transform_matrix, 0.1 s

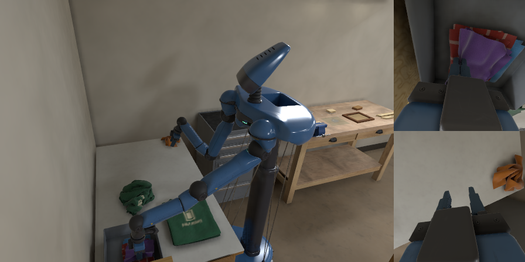R 405 -521 172, 29 -26 -92, -12 -96 24, 44. L 715 325 56, 4 1 -100, 8 -100 -1, 6. Base. Camera 672 1170 1206, -23 -85 -48, -97 25 3
right matrix: 0.950 -0.121 0.286 0.405 -0.044 -0.964 -0.261 -0.521 0.308 0.235 -0.922 0.172; gripper: 0.044
left matrix: 0.996 0.077 0.042 0.715 0.076 -0.997 0.012 0.325 0.043 -0.009 -0.999 0.056; gripper: 0.006
base: 0.000 0.000 0.000

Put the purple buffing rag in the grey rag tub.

left matrix: 0.996 0.077 0.042 0.715 0.077 -0.997 0.013 0.326 0.043 -0.010 -0.999 0.057; gripper: 0.004
